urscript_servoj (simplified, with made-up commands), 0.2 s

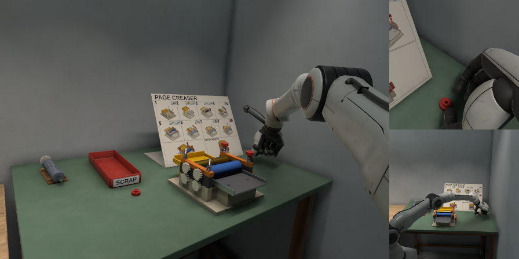R joints 33 65 41 -13 38 26, 846 -462 18, 29 18 -94, 50 -87 -1, 20, tips 24 38 154, 24 96 156, 9 62 105, -14 57 94, -30 56 84. Torso joints 429. Base. Camera 56 250 335, 87 -45 -20, -44 -89 8
servoj([0.5703, 1.1362, 0.7119, -0.2280, 0.6682, 0.4586])
rq_move(218)
set_thumb([0.024, 0.038, 0.154])
set_index([0.024, 0.096, 0.156])
set_middle([0.009, 0.062, 0.105])
set_ring([-0.014, 0.057, 0.094])
set_little([-0.030, 0.056, 0.084])
set_torso([0.429])
set_base([0.000, 0.000, 0.0000])

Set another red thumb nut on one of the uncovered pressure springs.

servoj([0.5615, 1.1641, 0.6908, -0.2295, 0.6555, 0.4737])
rq_move(217)
set_ring([-0.015, 0.057, 0.094])
set_little([-0.030, 0.055, 0.084])
set_base([0.000, 0.000, 0.0003])
